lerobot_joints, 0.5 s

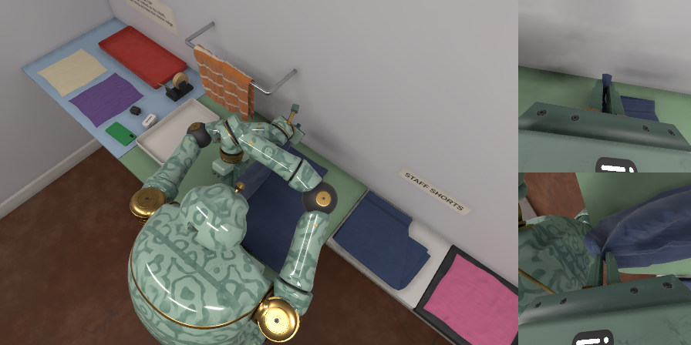R joints 128 -10 -74 83 -101 133 -33, 318 103 274, -28 -7 -96, 96 -5 -27, 7. L joints 100 22 -73 90 75 -108 89, 702 106 174, 71 9 -70, -4 -98 -17, 9. Torso joints 194. Base. Camera 18 -254 1129, 40 32 -86, 62 -79 -1
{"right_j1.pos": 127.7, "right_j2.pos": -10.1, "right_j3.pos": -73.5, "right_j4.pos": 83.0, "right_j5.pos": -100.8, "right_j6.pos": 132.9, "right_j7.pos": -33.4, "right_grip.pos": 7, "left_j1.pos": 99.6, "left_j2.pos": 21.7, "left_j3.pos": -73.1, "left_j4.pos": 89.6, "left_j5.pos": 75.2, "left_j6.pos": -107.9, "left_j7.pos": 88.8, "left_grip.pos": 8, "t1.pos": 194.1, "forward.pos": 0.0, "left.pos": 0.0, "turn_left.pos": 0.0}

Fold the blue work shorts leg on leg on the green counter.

{"right_j1.pos": 120.5, "right_j2.pos": -3.4, "right_j3.pos": -73.7, "right_j4.pos": 95.0, "right_j5.pos": -101.0, "right_j6.pos": 129.5, "right_j7.pos": -27.5, "right_grip.pos": 5, "left_j1.pos": 98.7, "left_j2.pos": 17.1, "left_j3.pos": -76.1, "left_j4.pos": 86.7, "left_j5.pos": 72.6, "left_j6.pos": -109.9, "left_j7.pos": 90.2, "left_grip.pos": 0, "t1.pos": 194.2, "forward.pos": 0.0, "left.pos": -0.1, "turn_left.pos": 0.0}
